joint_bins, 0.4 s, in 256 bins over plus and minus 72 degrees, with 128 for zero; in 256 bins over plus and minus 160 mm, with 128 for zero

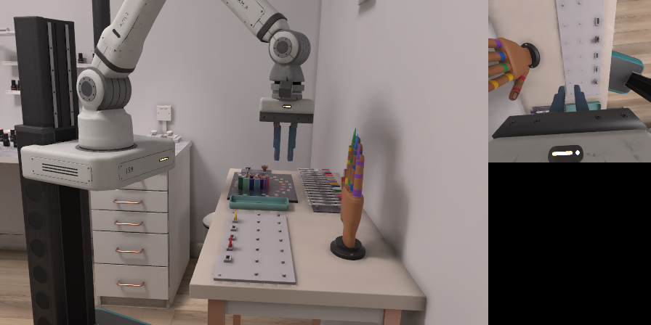R joints 5 31 101 0 49 64, 596 -47 182, 0 0 -100, -93 -36 1, 18. Torso joints 533. Base. Camera 872 -884 361, -39 89 -22, 91 41 3

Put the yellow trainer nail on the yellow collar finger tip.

127 128 155 128 101 130 41 128 128 128 128
